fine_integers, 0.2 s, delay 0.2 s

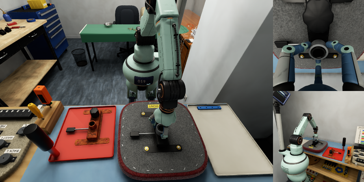R 538 53 125, 1 0 -100, 49 87 1, 47, tips 0 -31 146, 27 15 146, -28 15 146. Base. Camera 866 -80 679, -73 2 -68, 2 100 1
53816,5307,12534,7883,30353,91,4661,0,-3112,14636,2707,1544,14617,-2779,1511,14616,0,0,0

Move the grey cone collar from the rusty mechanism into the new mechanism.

53807,5337,12078,7879,30348,94,3171,0,-1977,14282,1397,797,14187,-1376,735,14092,0,-8,0
